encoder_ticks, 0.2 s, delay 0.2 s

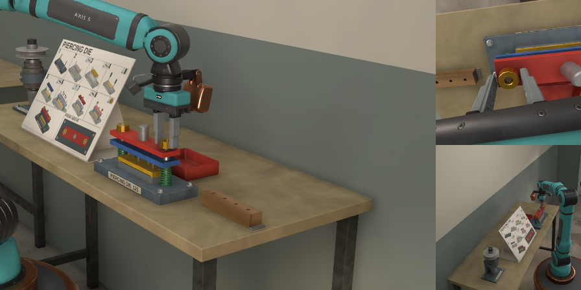R joints 62 -9 114 0 75 -61, 291 -443 132, 0 0 -100, 2 100 0, 39. Base. Camera -795 -1626 590, 70 66 -28, 69 -72 3
2759,1949,3341,2048,2899,1352,39,0,0,2048

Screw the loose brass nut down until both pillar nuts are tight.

2759,1949,3341,2047,2900,694,39,0,0,2048
